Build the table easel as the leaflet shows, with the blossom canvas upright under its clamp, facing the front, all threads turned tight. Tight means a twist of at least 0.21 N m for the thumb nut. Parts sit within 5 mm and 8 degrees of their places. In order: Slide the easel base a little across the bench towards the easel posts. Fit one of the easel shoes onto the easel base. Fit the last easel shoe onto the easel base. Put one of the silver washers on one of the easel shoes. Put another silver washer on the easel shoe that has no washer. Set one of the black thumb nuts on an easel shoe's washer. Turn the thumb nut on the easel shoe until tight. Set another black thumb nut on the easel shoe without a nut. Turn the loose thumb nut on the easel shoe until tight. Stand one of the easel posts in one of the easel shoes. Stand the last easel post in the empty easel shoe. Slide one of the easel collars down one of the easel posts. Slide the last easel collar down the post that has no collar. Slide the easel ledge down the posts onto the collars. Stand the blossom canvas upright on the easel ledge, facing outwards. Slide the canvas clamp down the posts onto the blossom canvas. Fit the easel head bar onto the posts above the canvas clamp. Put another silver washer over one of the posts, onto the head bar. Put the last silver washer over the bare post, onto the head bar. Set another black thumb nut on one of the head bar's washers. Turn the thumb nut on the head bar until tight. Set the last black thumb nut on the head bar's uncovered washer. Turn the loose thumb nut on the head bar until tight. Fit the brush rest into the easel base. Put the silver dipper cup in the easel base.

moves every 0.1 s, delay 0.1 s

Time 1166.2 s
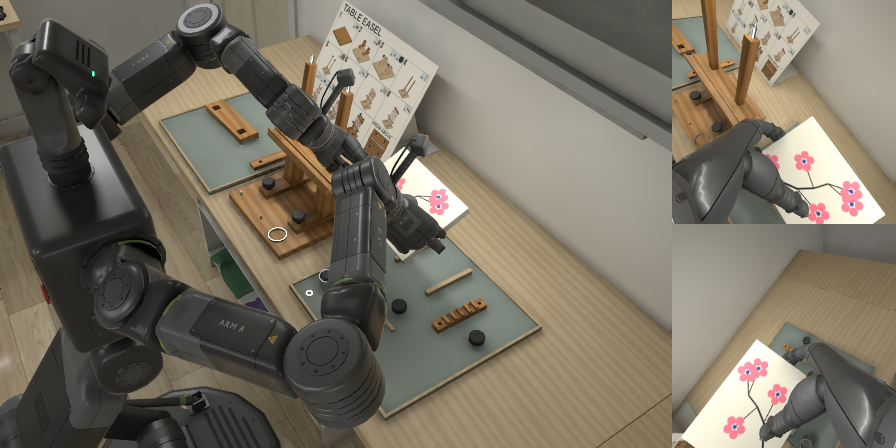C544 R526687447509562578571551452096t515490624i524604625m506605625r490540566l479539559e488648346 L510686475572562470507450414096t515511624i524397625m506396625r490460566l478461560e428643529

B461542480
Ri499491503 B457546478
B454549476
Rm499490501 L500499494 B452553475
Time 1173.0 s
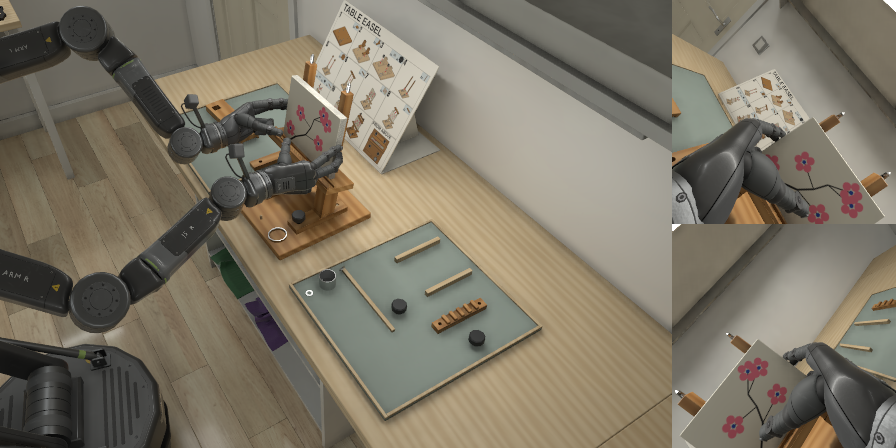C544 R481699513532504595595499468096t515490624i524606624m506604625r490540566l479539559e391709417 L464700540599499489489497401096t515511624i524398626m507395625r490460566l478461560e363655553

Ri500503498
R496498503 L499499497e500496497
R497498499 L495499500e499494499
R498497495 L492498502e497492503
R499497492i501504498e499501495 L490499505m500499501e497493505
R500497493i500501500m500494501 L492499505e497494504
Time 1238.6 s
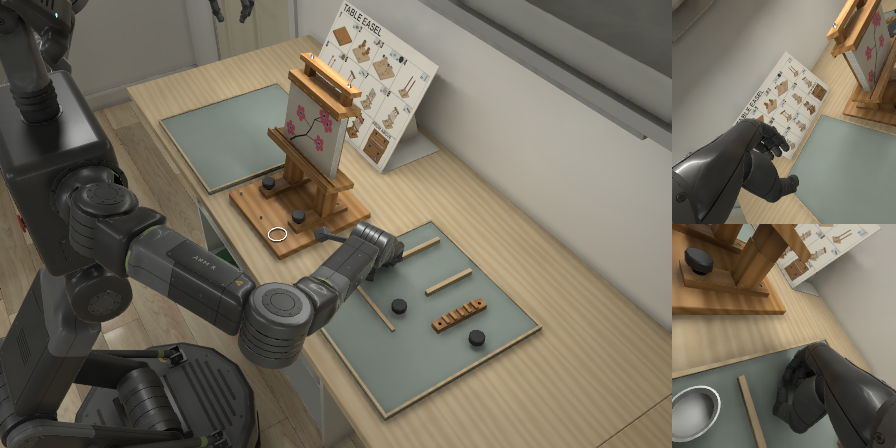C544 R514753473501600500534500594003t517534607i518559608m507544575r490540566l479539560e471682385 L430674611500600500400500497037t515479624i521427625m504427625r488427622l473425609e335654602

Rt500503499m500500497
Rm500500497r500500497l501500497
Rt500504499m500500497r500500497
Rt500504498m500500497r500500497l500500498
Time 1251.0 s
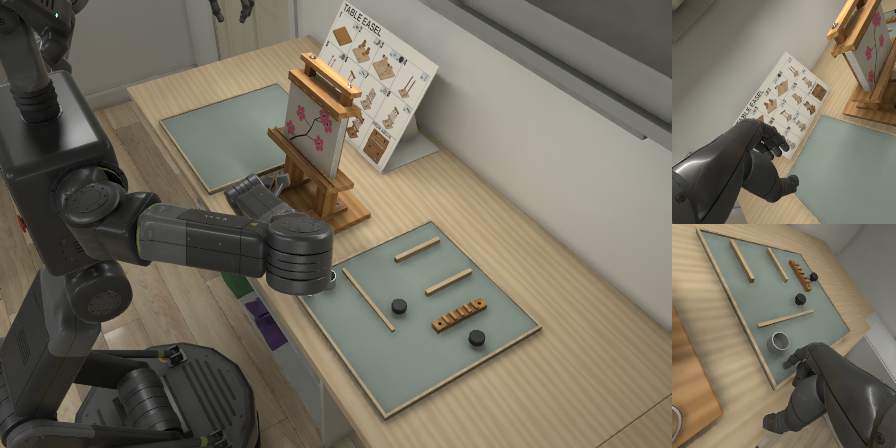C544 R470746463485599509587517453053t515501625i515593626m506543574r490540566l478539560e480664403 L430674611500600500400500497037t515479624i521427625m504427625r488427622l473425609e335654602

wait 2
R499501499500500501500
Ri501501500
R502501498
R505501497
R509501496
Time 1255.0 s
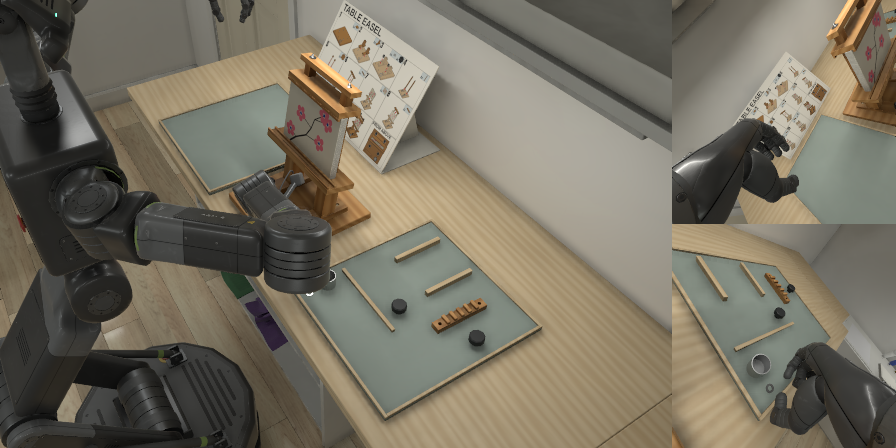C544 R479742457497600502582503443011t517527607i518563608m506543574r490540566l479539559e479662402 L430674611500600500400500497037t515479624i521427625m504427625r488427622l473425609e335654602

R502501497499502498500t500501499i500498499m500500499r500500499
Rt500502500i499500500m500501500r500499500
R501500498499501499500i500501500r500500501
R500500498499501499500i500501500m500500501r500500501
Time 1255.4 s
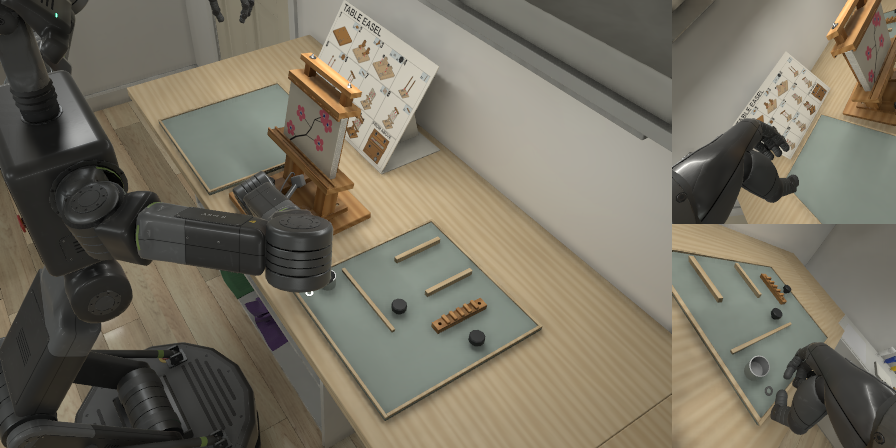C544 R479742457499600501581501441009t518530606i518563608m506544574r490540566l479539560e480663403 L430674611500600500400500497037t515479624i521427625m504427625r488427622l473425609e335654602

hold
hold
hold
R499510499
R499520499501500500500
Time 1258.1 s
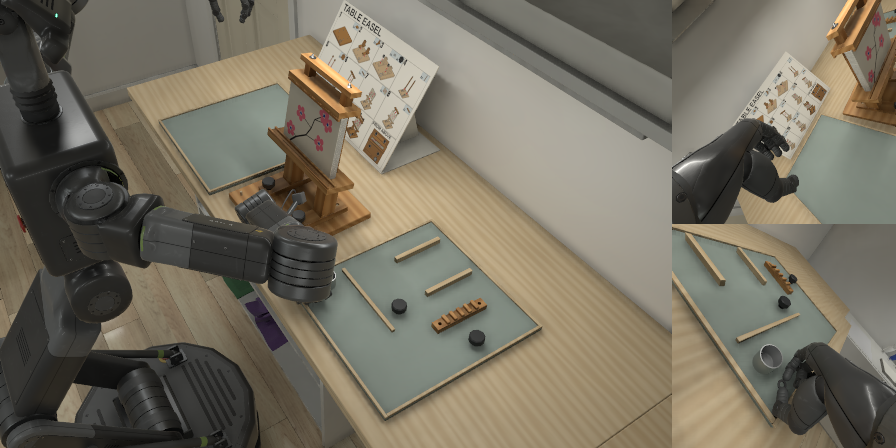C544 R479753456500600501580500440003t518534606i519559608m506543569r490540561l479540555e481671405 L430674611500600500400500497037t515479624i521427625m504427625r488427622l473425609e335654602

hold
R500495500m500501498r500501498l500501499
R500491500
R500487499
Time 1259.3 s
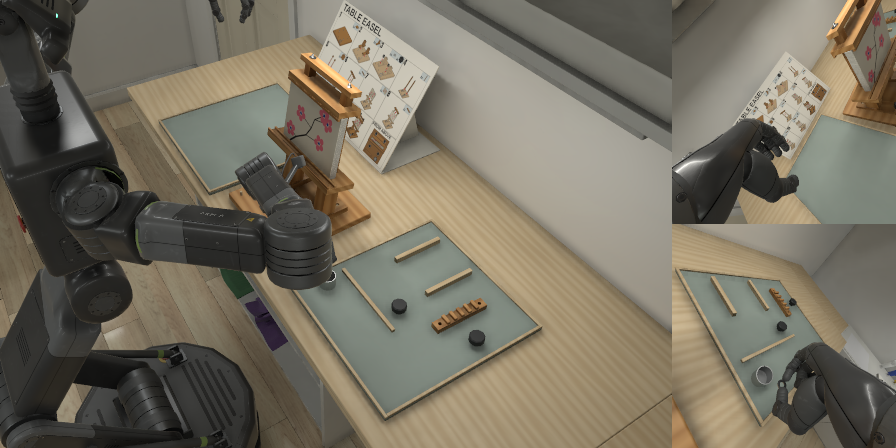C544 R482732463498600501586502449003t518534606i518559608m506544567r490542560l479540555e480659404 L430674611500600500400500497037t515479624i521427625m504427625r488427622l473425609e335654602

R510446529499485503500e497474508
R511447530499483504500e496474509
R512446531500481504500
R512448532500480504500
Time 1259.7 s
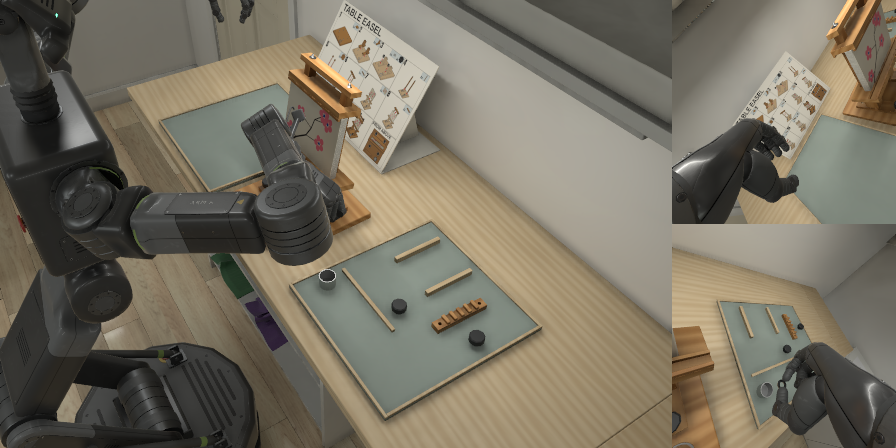C544 R486711474494600499594505466003t518534606i518559608m506544567r490542560l479540555e478649407 L430674611500600500400500497037t515479624i521427625m504427625r488427622l473425609e335654602

R512448533500479504500
R513449534500480504500
R513449535500480505500e497482520
R513451536500481504500e496481525
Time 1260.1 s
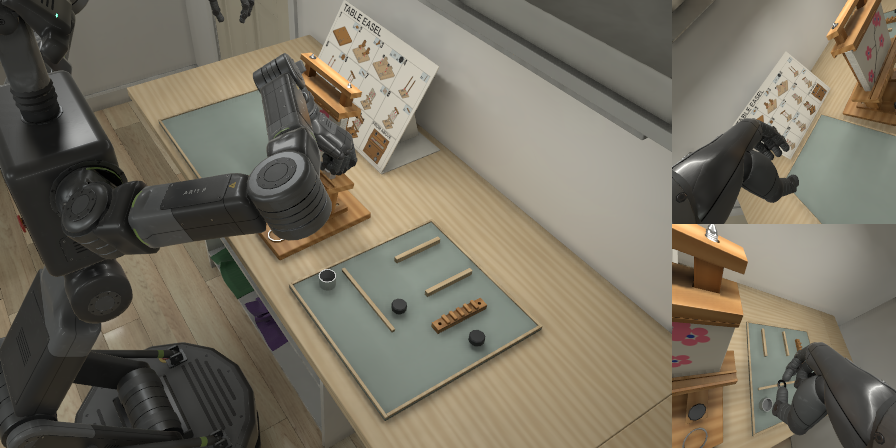C544 R491691487488599496599511491003t518534606i518559608m506544567r490542560l479540555e477642412 L430674611500600500400500497037t515479624i521427625m504427625r488427622l473425609e335654602

R513452538500481504500e496482530
R513454539500483503500e495483535
R513457540500485503500
R513461541501488502500
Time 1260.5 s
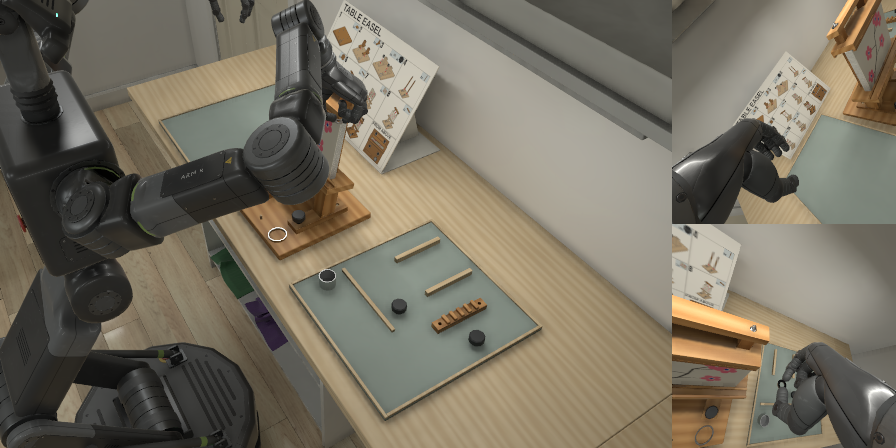C544 R496673501484598492597517515003t518534606i518559608m506544567r490542560l479540555e476635423 L430674611500600500400500497037t515479624i521427625m504427625r488427622l473425609e335654602

R513468540501490502500t500503499i501497498m500500501
R510478534501493501500i501496498
R507490526500495500500t500504499m500500499r500500499l500500499
R504501517500497500500
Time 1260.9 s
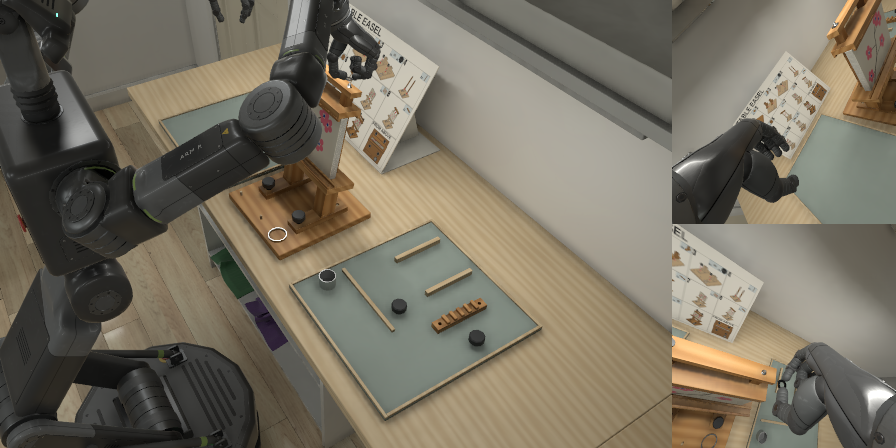C544 R501661517482598490593520529003t518533606i519559608m506544568r490542560l479540555e473631439 L430674611500600500400500497037t515479624i521427625m504427625r488427622l473425609e335654602

R502508512500498500500t500503499i500497498
R500513506501498500500t501503499
R499515502501498500500m500500501r500500501
R499511499l500500501
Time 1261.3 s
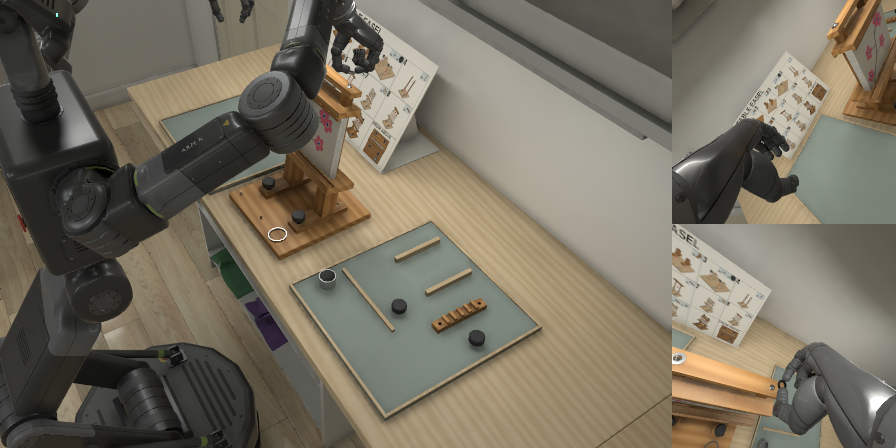C544 R502663523482598488592521532003t517533607i518559608m506544566r490542559l478540554e472632445 L430674611500600500400500497037t515479624i521427625m504427625r488427622l473425609e335654602

hold
hold
hold
hold
R499499498
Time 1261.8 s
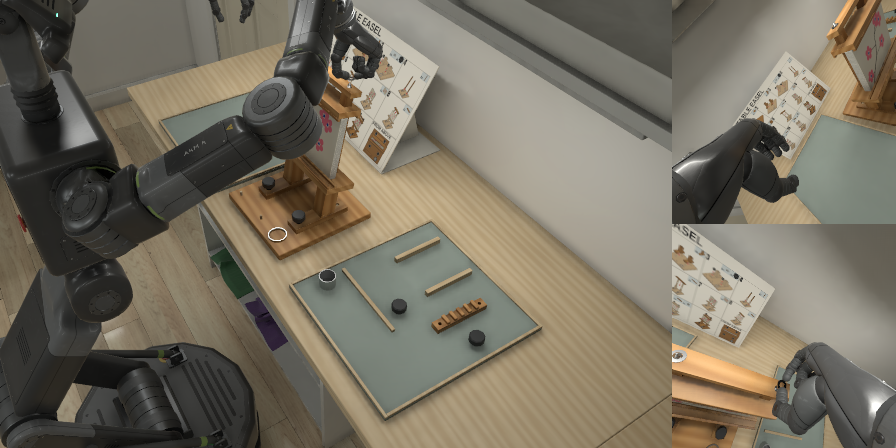C544 R502666523482598489592521533004t518533607i518559608m506544567r490542560l478540555e474634444 L430674611500600500400500498037t515479624i521427625m504427625r488427622l473425609e335654602

R499499497
hold
hold
hold
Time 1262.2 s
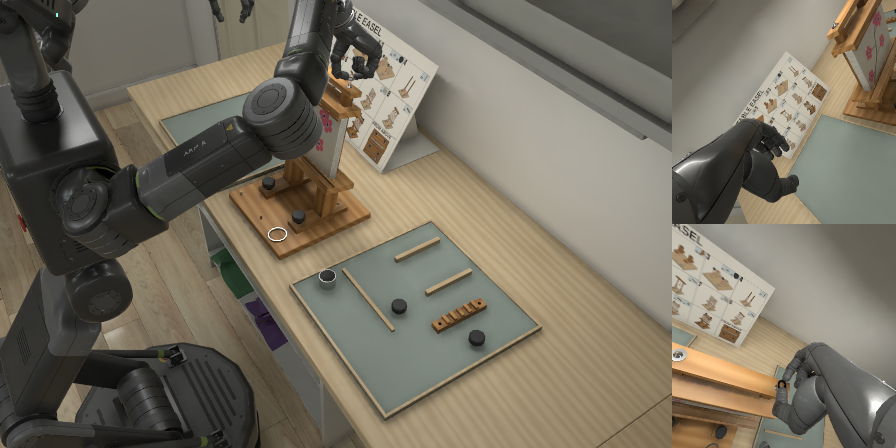C544 R502666523482598489592521533004t518533607i518559608m506544567r490542560l478540555e474634444 L430674611500600500400500497037t515479624i521427625m504427625r488427622l473425609e335654602

hold
R499501498
R498503497
R498505497499499500500
R499504497
R499504497e500499499
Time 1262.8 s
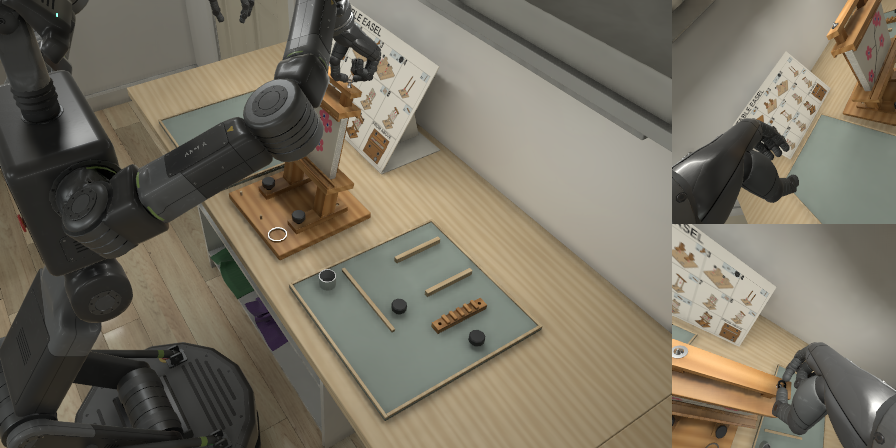C544 R501668523482598488592521534004t518533607i518559608m506544567r490542560l478540555e474634443 L430674611500600500400500497037t515479624i521427625m504427625r488427622l473425609e335654602

R499504497
R498504497
R499504498
R499503498
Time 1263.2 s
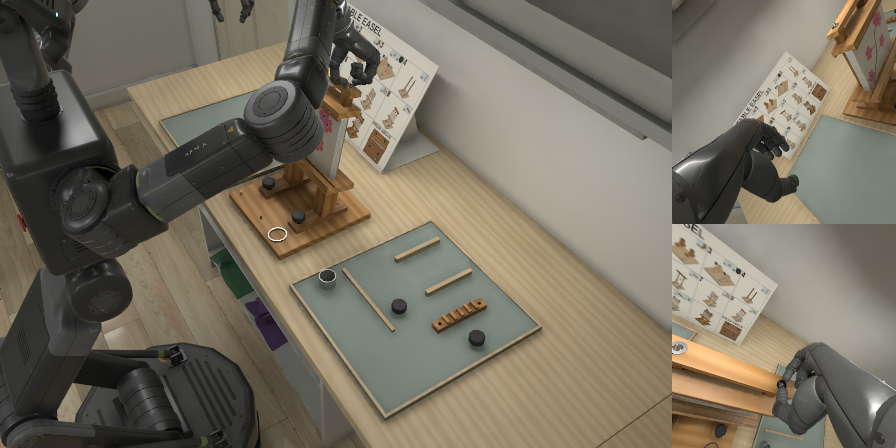C544 R501669522482598488592521534003t518533607i518559608m506544567r490542560l478540555e474634443 L430674611500600500400500498037t515479624i521427625m504427625r488427622l473425609e335654602

hold
hold
Ri500498499m500500501
Rt500501500i500499500
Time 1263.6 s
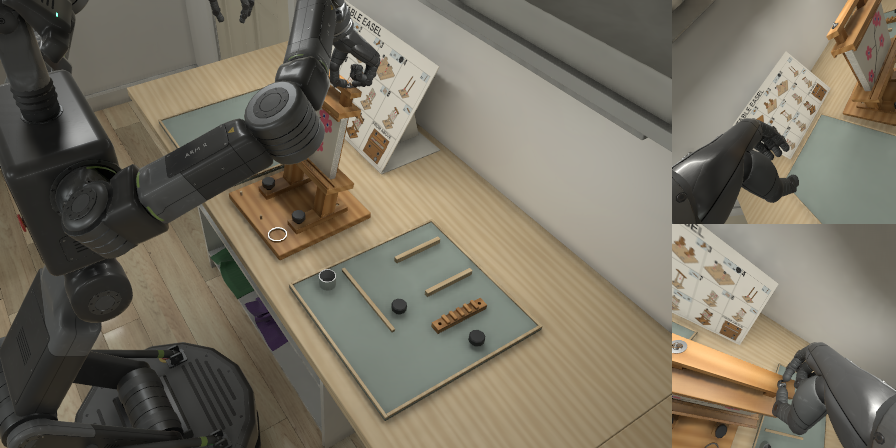C544 R501670522482598488592521534003t518533607i518559608m506544567r490542560l478540555e474635442 L430674611500600500400500497037t515479624i521427625m504427625r488427622l473425609e335654602

Rt500499500i500501500m500500499
Rm500500499
Rt500497500i500502500
Rt500497500i499503500
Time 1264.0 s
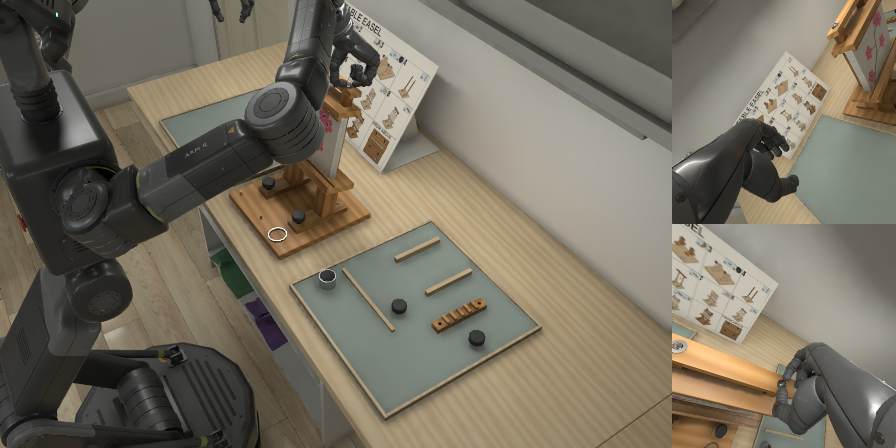C544 R501670522482598488592521534004t518533607i518559608m506544567r490542560l478540555e474635442 L430674611500600500400500497037t515479624i521427625m504427625r488427622l473425609e335654602

Rt500495501i499506500m500500501
Rt500494500i499509500m500500504r500500502l500500502
Rt499496500i499508500m500500505r500498503l501499503
Ri499503500m500500505r500498503
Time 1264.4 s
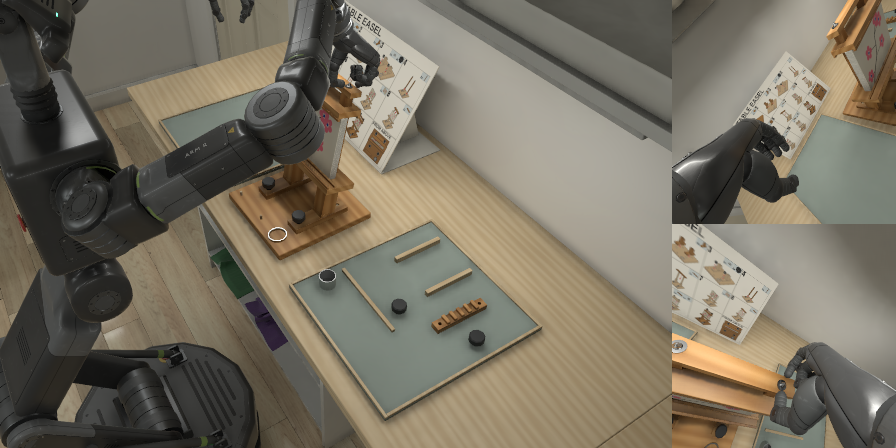C544 R501670522482598488592521534014t518527607i517567608m506544569r490541561l478540556e474635442 L430674611500600500400500497037t515479624i521427625m504427625r488427622l473425609e335654602

Ri500499500r500499503l501499503
Rm500500502l500500502
Rr500500502
Rr500500501
Rm500500501
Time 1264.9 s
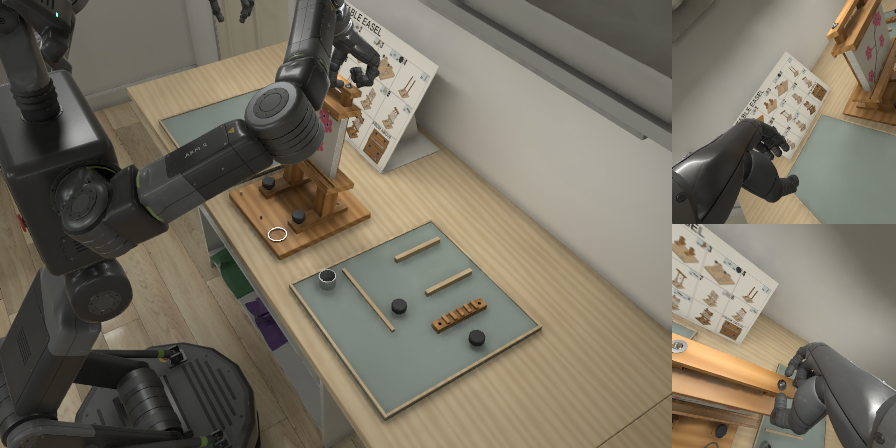C544 R501670522482598488592521534015t517526607i517568608m506544574r490540566l479539559e474635442 L430674611500600500400500497037t515479624i521427625m504427625r488427622l473425609e335654602

hold
R500497499
R501491499
R502485500
R502482500
R502484500
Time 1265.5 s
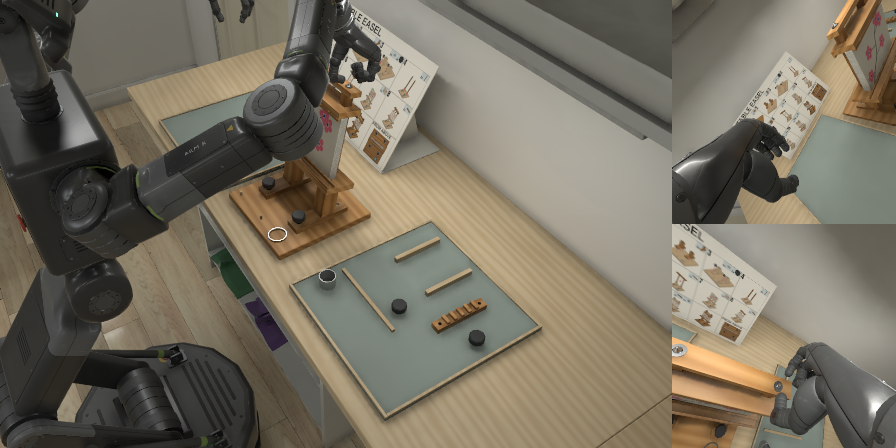C544 R501667523482598488592521534015t517526607i517568608m506544574r490540566l479539559e474634443 L430674611500600500400500497037t515479624i521427625m504427625r488427622l473425609e335654602

hold
hold
R500499498
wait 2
Rt500499502i499502504
Rt501491511i498512513
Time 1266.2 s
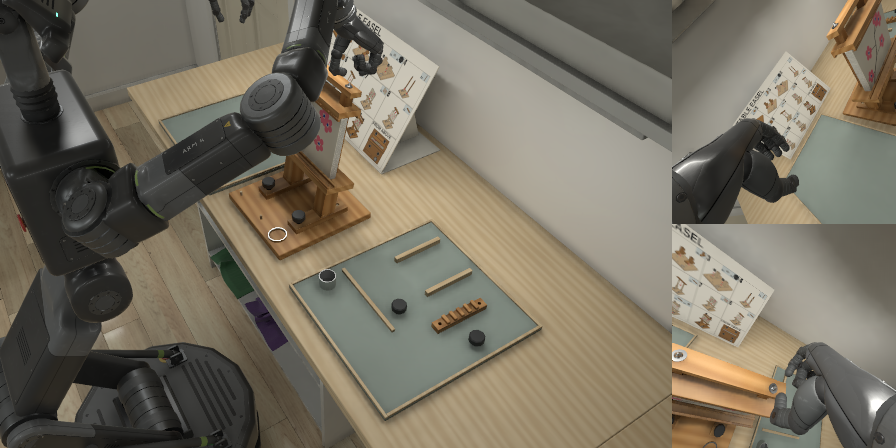C544 R502664523482598488592521534015t517526607i517568608m506544574r490540566l479539559e473633445 L430674611500600500400500497037t515479624i521427625m504427625r488427622l473425609e335654602

Rt503476517i498526517
Rt499471514i499529511
Rt500472505i501522502
Rt497485499i501511498
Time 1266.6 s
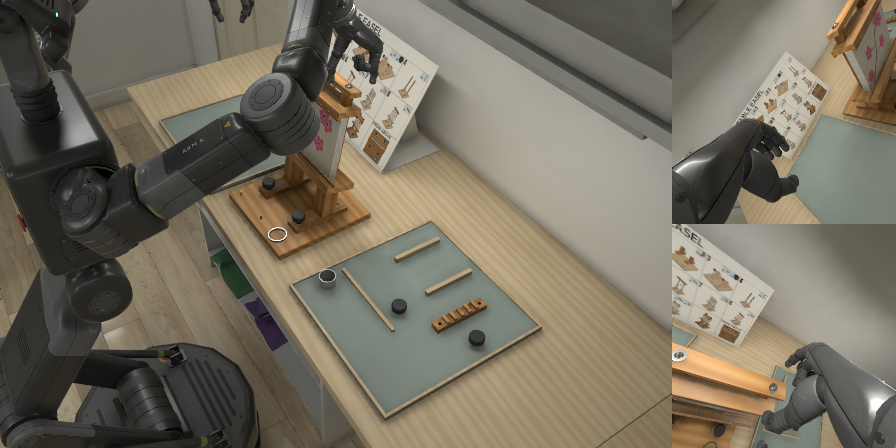C544 R502664523482598488592521534057t518499625i515599625m506544574r490540566l479539559e473633445 L430674611500600500400500497037t515479624i521427625m504427625r488427622l473425609e335654602

Rt498493498
hold
hold
hold
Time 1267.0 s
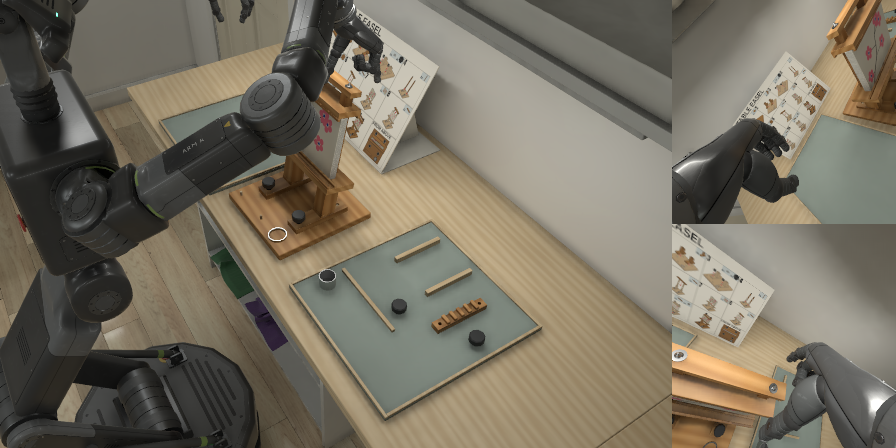C544 R502664523482598488592521534072t515488623i515606624m506544574r490540566l479539559e473633445 L430674611500600500400500497037t515479624i521427625m504427625r488427622l473425609e335654602

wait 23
R505502489501501500500t500510502i500489502
R511505478t500515502i500484502
R516513465502501499500t500515501i500484501e510508464
R518520457504502499500t500511500i500488500e511511454
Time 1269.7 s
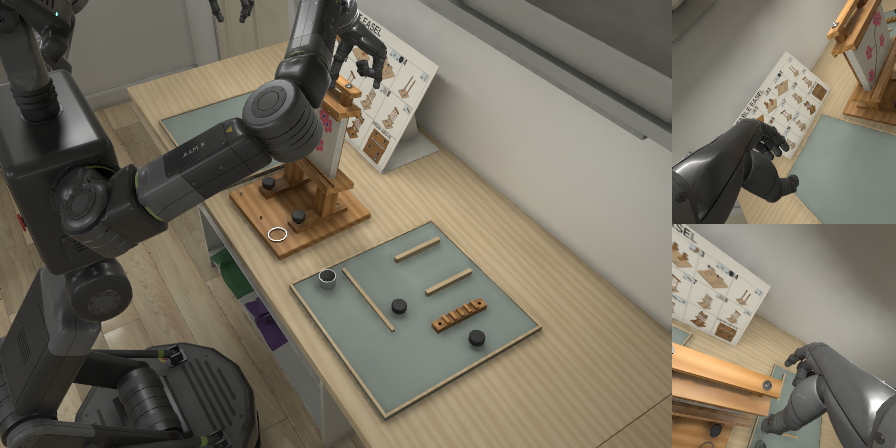C544 R504665518482598489592521533054t515499625i515592626m506544574r490540566l479539559e474633441 L430674611500600500400500497037t515479624i521427625m504427625r488427622l473425609e335654602

R517529453506504498500t500509500i500488500
R514534453507507496500t500512500i500488500
R511540455508510495500t500511500i500495500
R510542457508512494500t500503500
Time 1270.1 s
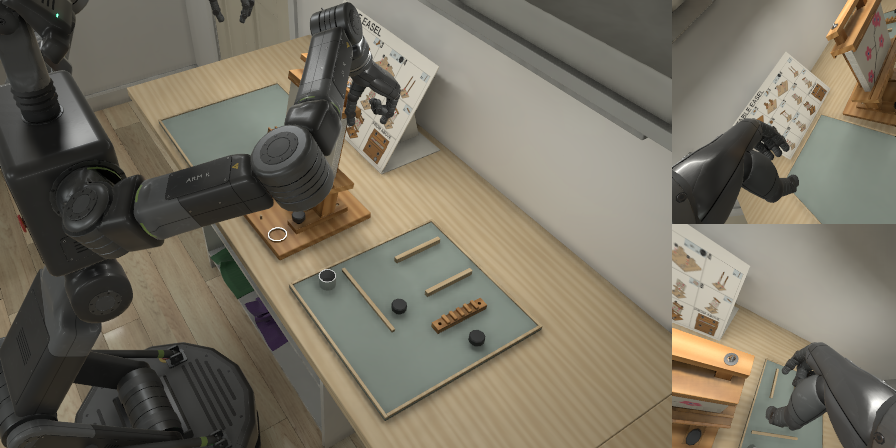C544 R511677502486599497595514529033t515513625i515577625m506544574r490540566l479539559e478639422 L431674611500600500400500498037t515479624i521427625m504427625r488427622l473425609e335654602

R509544458508514494500t500501499i500495499m500500499
R508545459507515494500i500498500m500499500
R508545459505516494500m500499500e494523462
R508544458502516494500t500506500i500496500m500500499r500501499l500500499e493520468
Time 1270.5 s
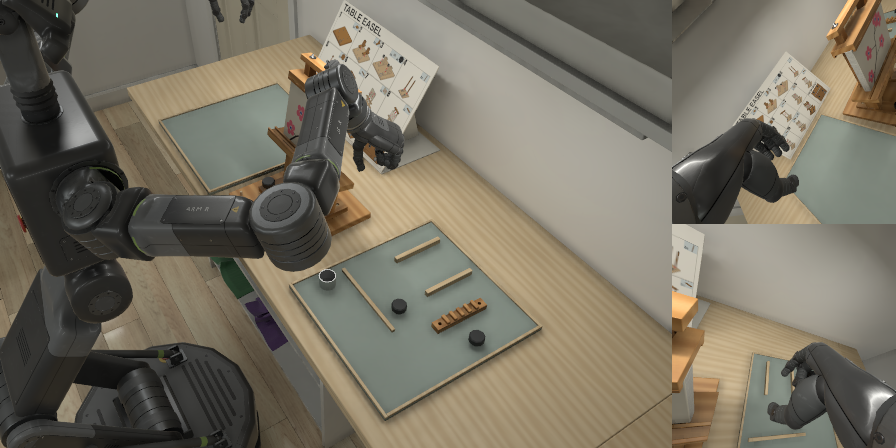C544 R514694487494599509599505512028t515516624i515575625m506543574r490540566l479539559e478650403 L430674611500600500400500497037t515479624i521427625m504427625r488427622l473425609e335654602

R508543458500516494500t500502500i499500500m500501500r500500501l501500500e493518474
R509541458498515494500t500502500i500498500r500500501e493517477
R509541457496513495500i500502500m500500501l500500501e493516480
R510539457494511495500
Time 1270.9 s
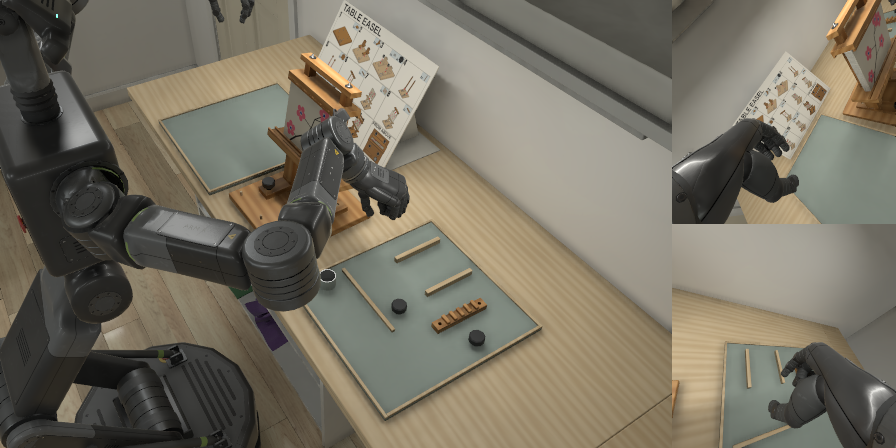C544 R518710471504600509600497492025t515519624i515573625m506544574r490540566l479539559e475657392 L430674611500600500400500497037t515479624i521427625m504427625r488427622l473425609e335654602

R510539456493510496500
R511538456494508496500
R511535458495506497500
R510533463497505497500
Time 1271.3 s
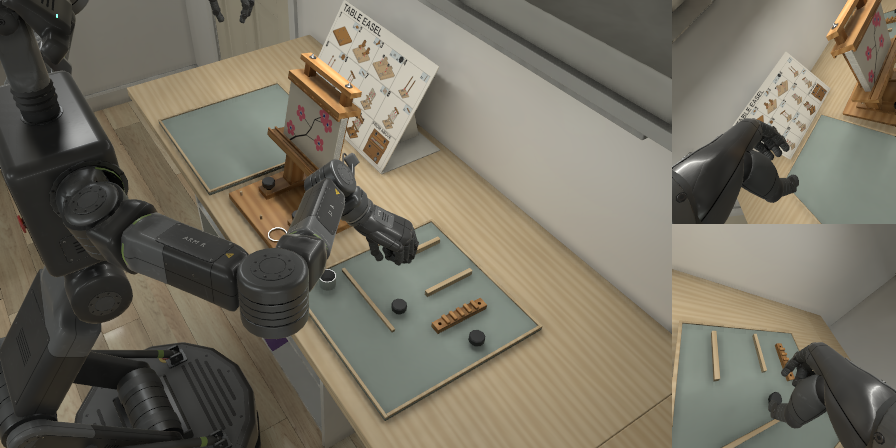C544 R522725455510600500598490480025t515519624i515575625m506544574r490540566l478539560e472663385 L431674611500600500400500497037t515479624i521427625m504427625r488427622l473425609e335654602

R507527473498504498500
R503521484499503499500
R501511493
hold
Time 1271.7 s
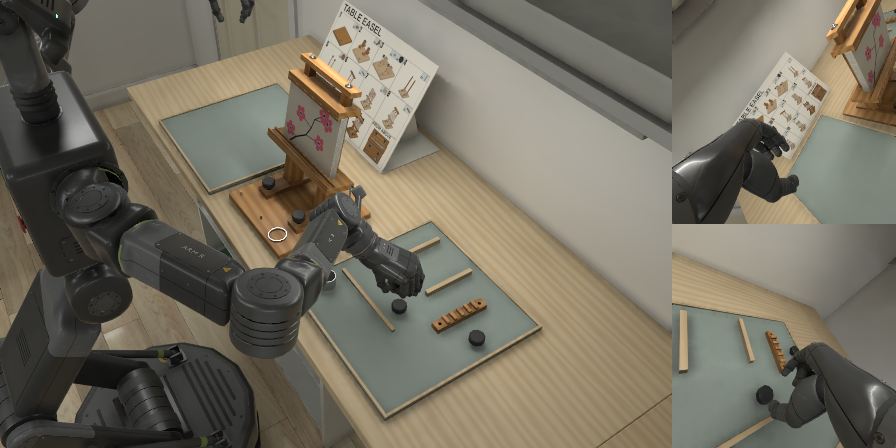C544 R525735445512599497596488476025t515519624i515575625m506544574r490540566l478539560e469668381 L431674611500600500400500497037t515479624i521427625m504427625r488427622l473425609e335654602

R500499500500500499500
hold
hold
hold
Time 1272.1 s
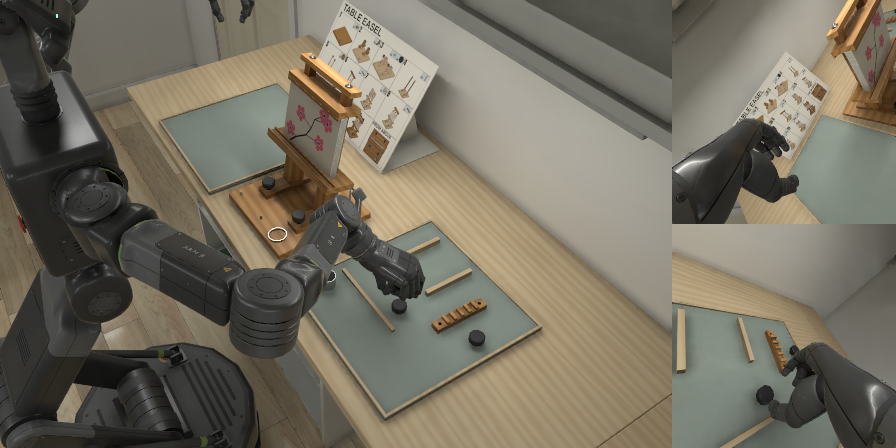C544 R525736445512599497596487476025t515519624i515575625m506544574r490540566l478539560e469668380 L431674611500600500400500497037t515479624i521427625m504427625r488427622l473425609e335654602

hold
hold
R499500501
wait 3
R500506500e502498503
R500513500
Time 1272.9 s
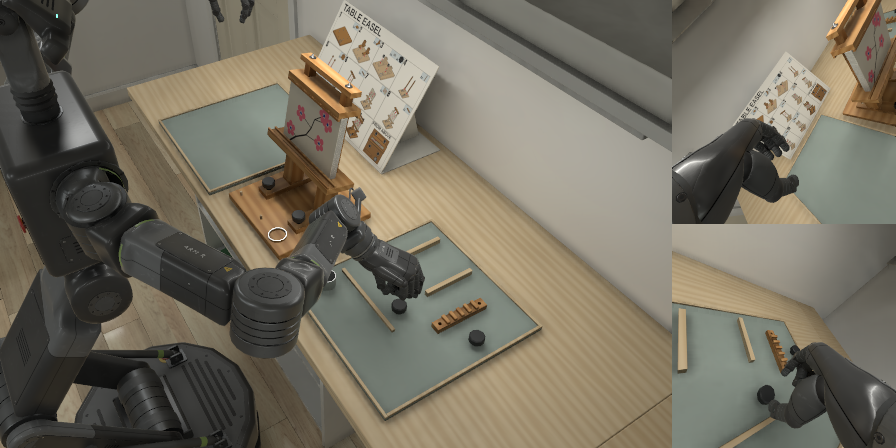C544 R525736445512599497596487476025t515519624i515575625m506544574r490540566l478539560e469668381 L431674611500600500400500497037t515479624i521427625m504427625r488427622l473425609e335654602

R500520500500500501500
R500522500
R500519500
R499516499
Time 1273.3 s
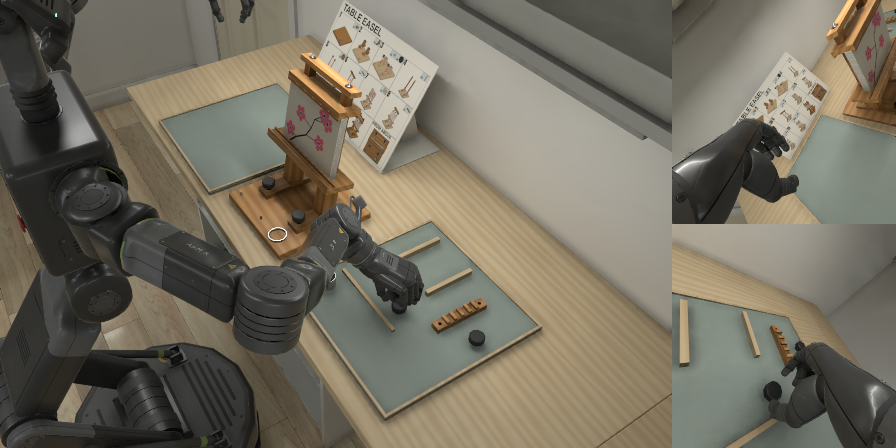C544 R525743445512599497596488476025t515519624i515575625m506544574r490540566l478539560e471669383 L430674611500600500400500497037t515479624i521427625m504427625r488427622l473425609e335654602

R499509500
hold
hold
hold
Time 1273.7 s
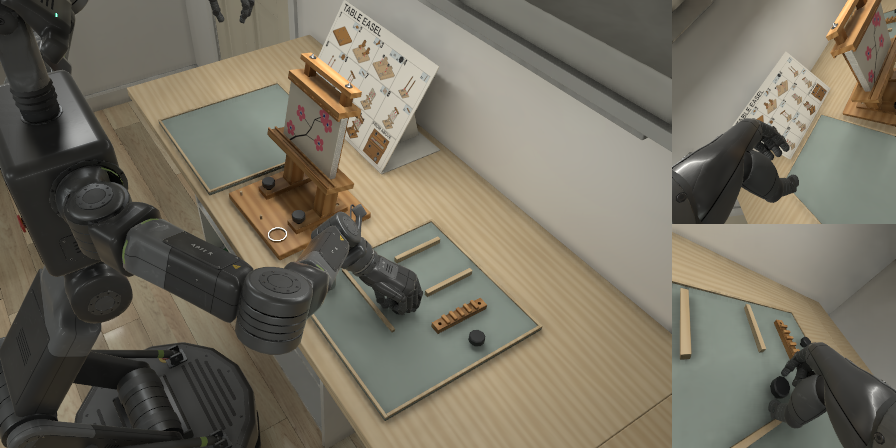C544 R525747445511599497596488476025t515519624i515575625m506544574r490540566l478539560e471671384 L431674611500600500400500497037t515479624i521427625m504427625r488427622l473425609e335654602

Rt500505500i500495500
Rt500510500i500489500
Rt500503500i500497500m500500499r500500499
Rt500507499i501493499m500500498r500500498l501500498
Rt501512497i502489497m500500497r500500497
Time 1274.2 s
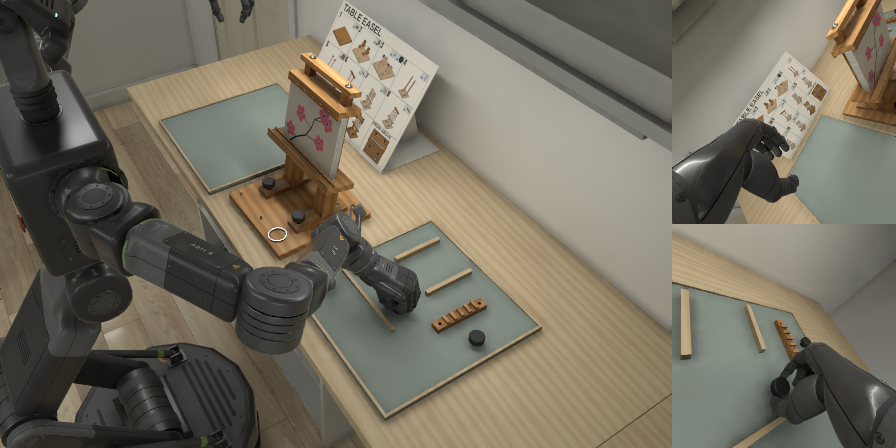C544 R525747445512599497596488476017t515524624i515569625m506544574r490540566l478539560e471671384 L431674611500600500400500497037t515479624i521427625m504427625r488427622l473425609e335654602

Rt501513497i502487497m500500497r500500497l501500497
Rt501514497i501487496m500500497r500500497
Rm500500497r500500497l500500497
Rm500500497r500500497
Rm500500497r500500497l500500498
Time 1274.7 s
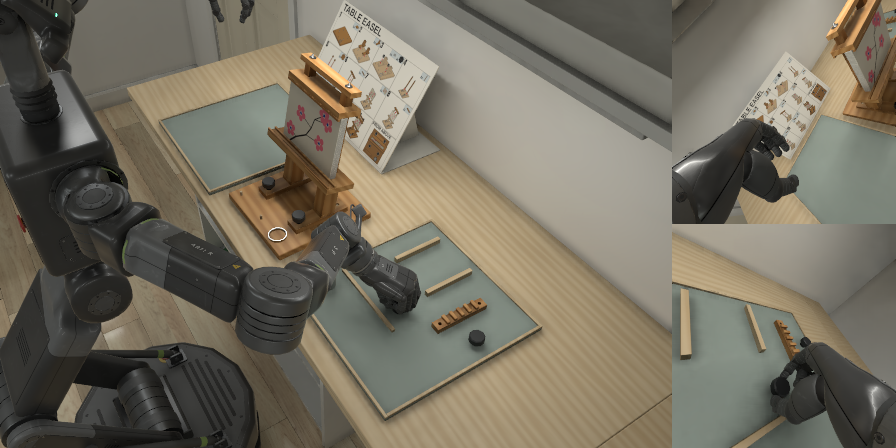C544 R525747445512599497596488476015t516526624i515567625m507544570r490540562l479539556e471671384 L431674611500600500400500497037t515479624i521427625m504427625r488427622l473425609e335654602

Ri502488497m500500497r500501497l500501498
R499497499
R499489499m500500497r500501498l500501498
R499479500
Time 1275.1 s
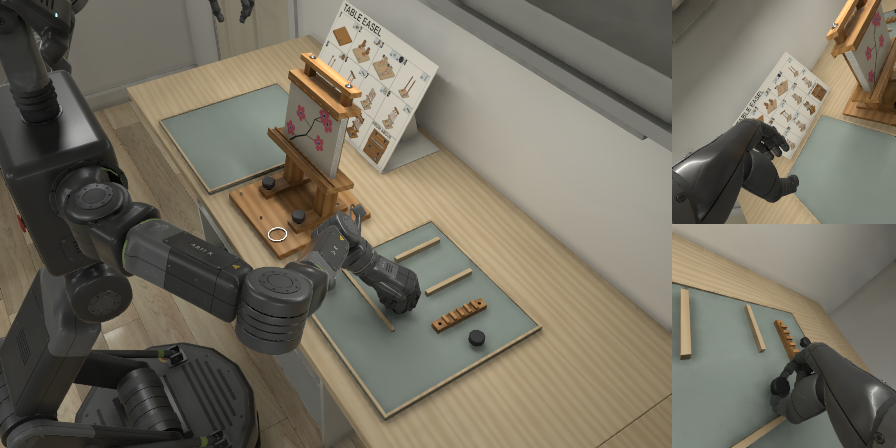C544 R525747445511599497596488476015t516526624i516567625m507544566r490540558l479540553e471671384 L431674611500600500400500497037t515479624i521427625m504427625r488427622l473425609e335654602

R494469505
R487463511m500501499r499501499l500501499e499488498
R480457518e502485503
R477453523e505484509
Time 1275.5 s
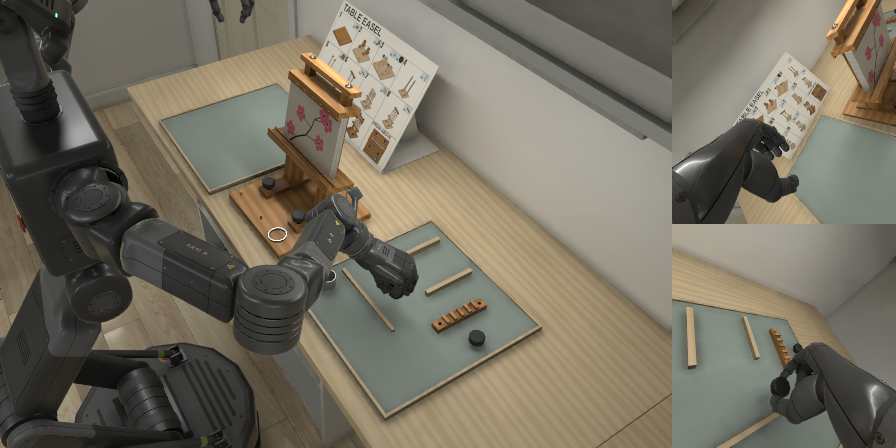C544 R522735448512599497596488476015t516526624i516567625m507544563r490541557l478541552e470668382 L431674611500600500400500497037t515479624i521427625m504427625r488427622l473425609e335654602

R474451528500499500500r500502499e507483514 Le501499500
R474450531e509480520
R474452533500495501500
R475452535500492502500
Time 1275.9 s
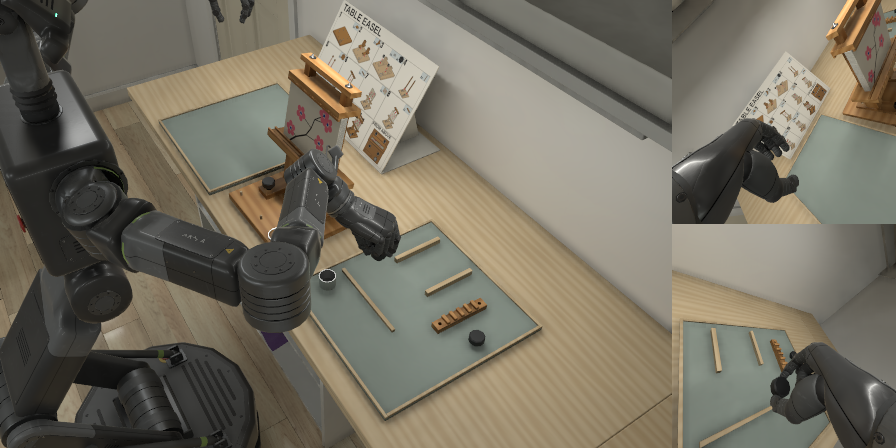C544 R513717459512599498596488477015t516526624i516567625m507545563r490543556l478542551e472662386 L430674611500600500400500497037t515479624i521427625m504427625r488427622l473425609e335654602

R475453536500488503500
R476454537500486503500
R478455538499484503500e504474523
R479455540500482504500
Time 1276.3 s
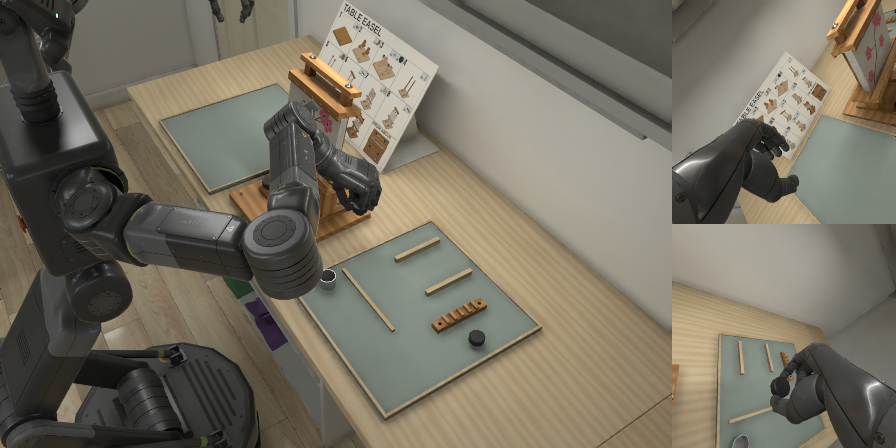C544 R504700473509600499599491492015t516526624i516567625m507545563r490543556l478542551e475654394 L430674611500600500400500497037t515479624i521427625m504427625r488427622l473425609e335654602

R480456542500479505500
R480458543500477505500
R481459544500475505500
R482460545500473505500
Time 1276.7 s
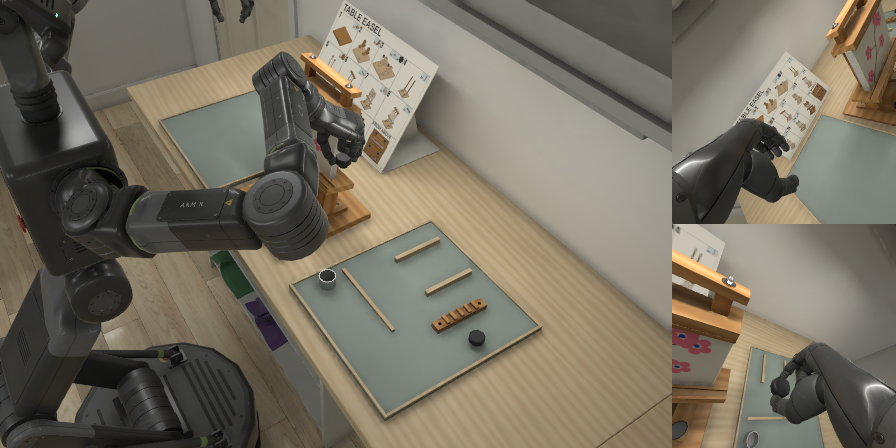C544 R496684489503600500598497520015t516526624i516567625m507545563r490543556l478542551e476645404 L430674611500600500400500497037t515479624i521427625m504427625r488427622l473425609e335654602

R484461546500472506500e500483529
R485462548501472506500
R487464549501474505500
R487467551501474505500
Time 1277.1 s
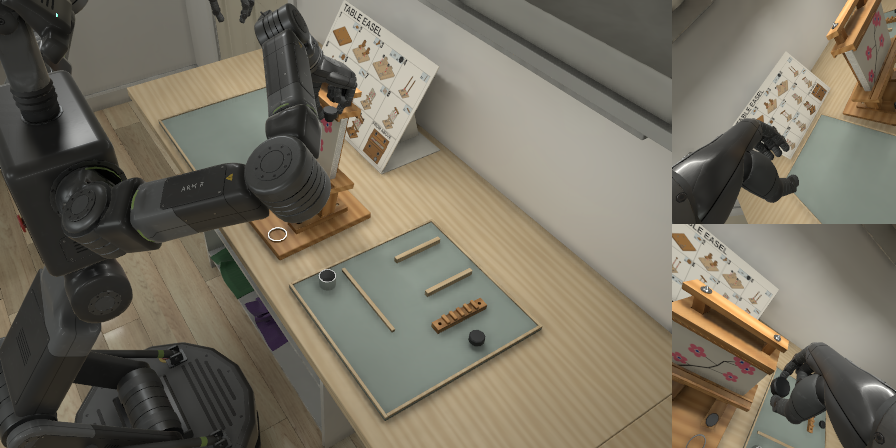C544 R490669507496600499585504553015t516526624i516567625m507545563r490543556l478542551e477639415 L430674611500600500400500497037t515479624i521427625m504427625r488427622l473425609e335654602

R489470552500476505500
R489472554500478505500
R491475556501481504500e489491557
R492479557501483503500e484492558
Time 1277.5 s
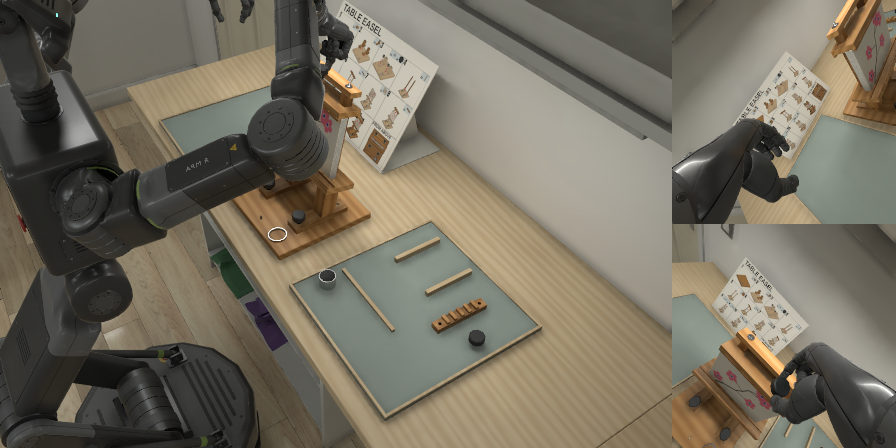C544 R486658528489599496564510576015t516526624i516567625m507545563r490543556l478542551e476636433 L431674611500600500400500497037t515479624i521427625m504427625r488427622l473425609e335654602

R494486552501487502500
R495493545501490501500
R497502534501493501500
R498507524501494501500
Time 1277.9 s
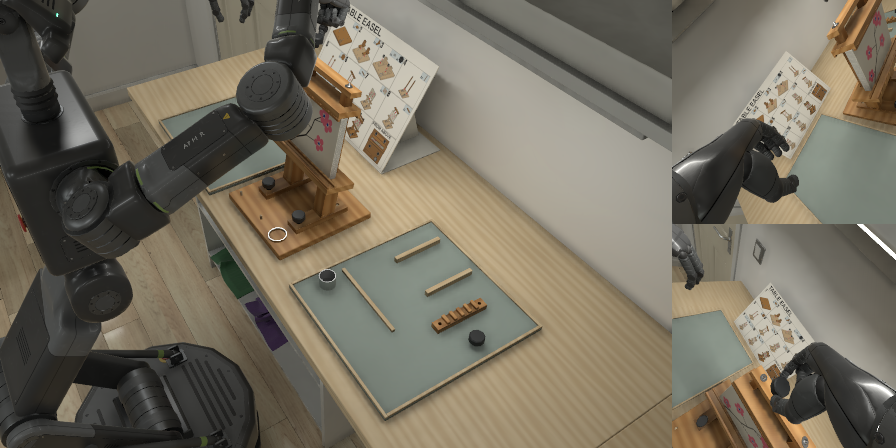C544 R484654546487599495551511585015t516526624i516567625m507545563r490543556l478542551e470634455 L430674611500600500400500497037t515479624i521427625m504427625r488427622l473425609e335654602

R498512514501496500500
R497514507501497500500
R498511501
hold
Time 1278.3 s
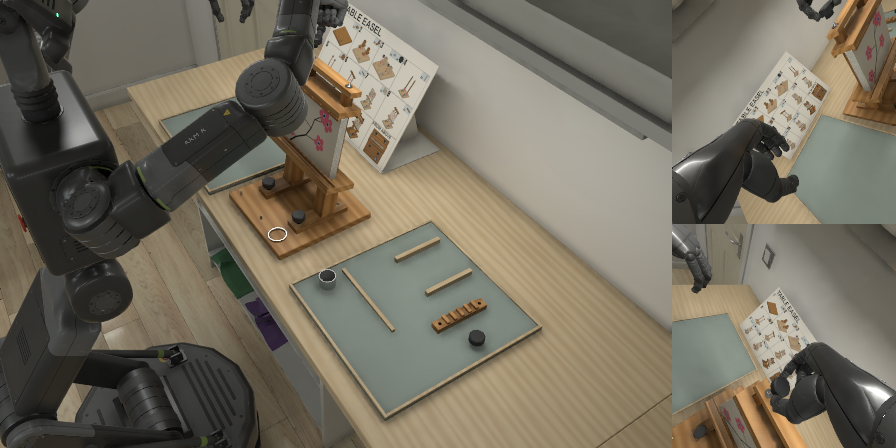C544 R483659554486599495545511589015t516526624i516567625m507545563r490543556l478542551e468637462 L430674611500600500400500497037t515479624i521427625m504427625r488427622l473425609e335654602

hold
hold
R499499499
hold
R499500498
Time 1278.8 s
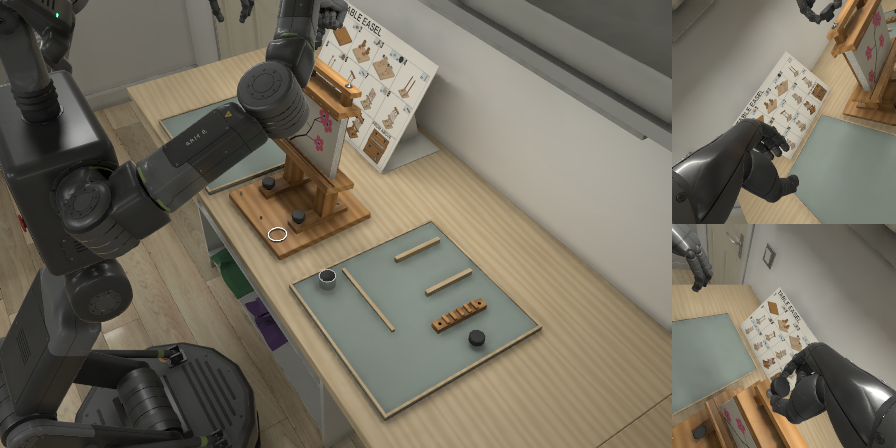C544 R483659554486599495545511589015t516526624i516567625m507545563r490543556l478542551e469637462 L430674611500600500400500497037t515479624i521427625m504427625r488427622l473425609e335654602

R499503496501500500500
R499505495
R499505495501500500500
R499504496501500500500
